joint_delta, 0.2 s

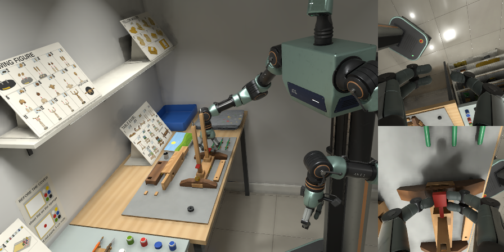R joints -3 46 70 53 -73 -161, 378 -551 57, 3 7 -100, -82 57 2, 19, tips 0 -20 129, 12 16 130, -12 17 131. L joints -21 24 133 25 -104 -129, 306 279 178, 6 -4 -100, 83 55 3, 32, tips 0 25 130, 12 -24 131, -12 -24 131. Torso joints 874. Base. Camera 843 981 992, -21 -88 -42, -94 30 -15

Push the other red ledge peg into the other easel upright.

R499501501500500501485t500506498i500496499m500495498 L500501500501501501500t500501500i500500500m500500500 B500500500
